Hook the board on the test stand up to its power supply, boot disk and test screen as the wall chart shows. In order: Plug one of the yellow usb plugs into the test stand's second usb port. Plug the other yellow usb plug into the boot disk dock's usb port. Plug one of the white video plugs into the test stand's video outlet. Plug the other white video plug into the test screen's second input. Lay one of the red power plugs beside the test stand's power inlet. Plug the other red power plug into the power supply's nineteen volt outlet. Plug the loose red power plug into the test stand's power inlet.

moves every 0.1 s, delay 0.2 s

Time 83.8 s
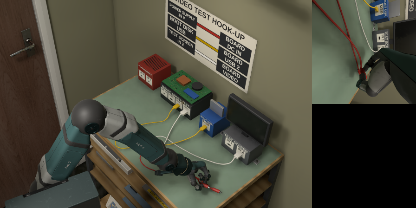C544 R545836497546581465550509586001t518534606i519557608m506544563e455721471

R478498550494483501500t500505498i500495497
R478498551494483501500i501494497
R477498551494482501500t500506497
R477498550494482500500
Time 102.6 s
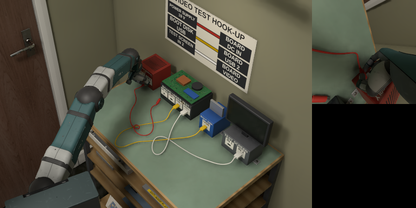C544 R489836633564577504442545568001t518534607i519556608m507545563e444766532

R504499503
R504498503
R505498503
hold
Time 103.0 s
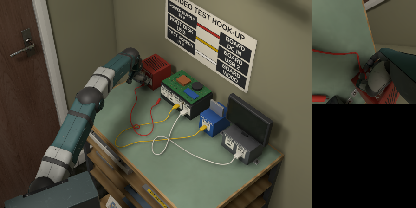C544 R490836634564577504442545568001t519534607i519556607m507545563e444768533

R505498502501501500500
R505498502
hold
hold
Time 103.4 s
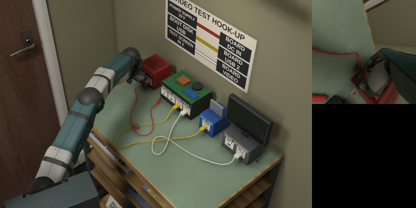C544 R490836634564577504442545568001t519534607i519556607m507545563e444768533

hold
hold
hold
hold
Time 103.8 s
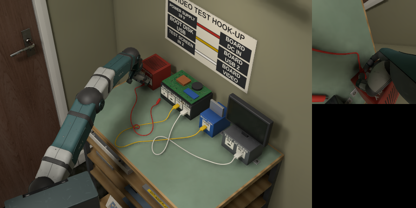C544 R490836634564577504442545568001t519534607i519556607m507545563e445768533

R505498503
R506498503
R507497503t502524483i505478484
hold
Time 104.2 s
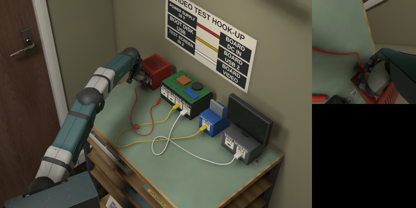C544 R490836634564577504442545568001t520534607i519556607m507545563e445769533

R506497502
R506497502
R507497502
R507497501
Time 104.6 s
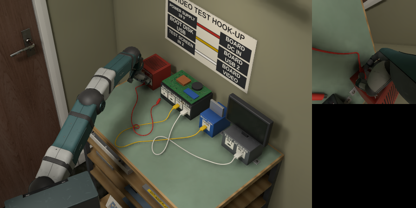C544 R491836635564577504442545568001t521535607i519556608m507545563e445771533

R507497501501501500500
R508497501
hold
R507497501
hold
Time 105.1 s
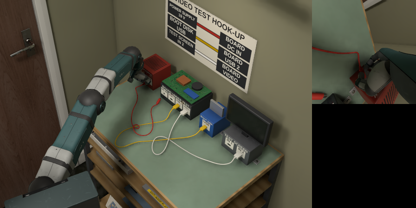C544 R491836635564577504443545568000t522535606i519557608m507545563e445771534

R507497501
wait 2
R505498501
R502499501
R501499500
R500500499500500500500
R499500498
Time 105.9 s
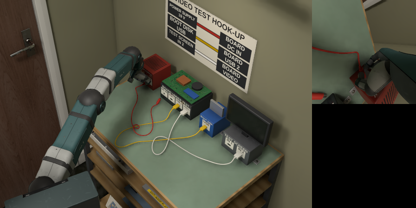C544 R491836635564577504443545569000t522535607i519557608m507545563e445770533

R499500498
R498500498
hold
hold
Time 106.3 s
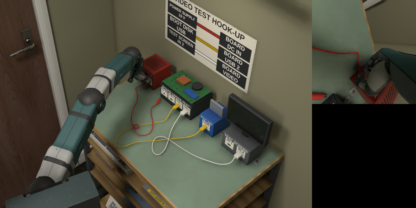C544 R491836635564577504442545568000t521535607i518557609m507545563e445769533

hold
hold
R499500499t500519488i504482487
R500500500t500507496i501493496
R500500500t500499500i500501500
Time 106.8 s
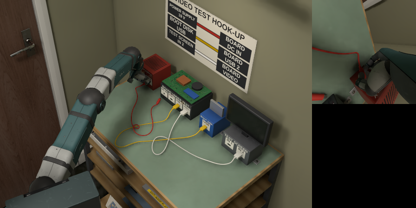C544 R491836635564577504442545569000t521535607i518556609m507545563e445769533

Rt500497500i500503500
R500500500t500495500i499506500
Rt499490501i499511499m500499505
Rt497493499i499507499m500498507
